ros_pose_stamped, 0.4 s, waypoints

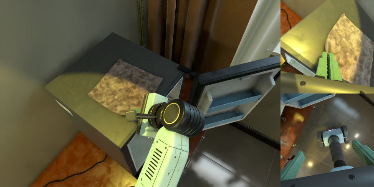R 356 29 1310, 0 0 -100, 0 -100 0, 110. L 456 512 1277, 52 51 -69, 85 -40 34, 3. Camera 188 505 1785, 55 -4 -83, -17 -98 -6
right_pose: {position: {x: 0.3556, y: 0.0288, z: 1.3100}, orientation: {x: -1.000, y: 0.000, z: 0.000, w: 0.000}}
right_gripper: {position: 0.1100}
left_pose: {position: {x: 0.4565, y: 0.5121, z: 1.2768}, orientation: {x: -0.741, y: -0.545, z: -0.389, w: 0.055}}
left_gripper: {position: 0.0031}

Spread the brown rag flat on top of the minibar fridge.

right_pose: {position: {x: 0.3560, y: 0.0288, z: 1.3098}, orientation: {x: -1.000, y: 0.000, z: 0.000, w: 0.000}}
left_pose: {position: {x: 0.4554, y: 0.5124, z: 1.2762}, orientation: {x: -0.741, y: -0.545, z: -0.387, w: 0.056}}
left_gripper: {position: 0.0052}
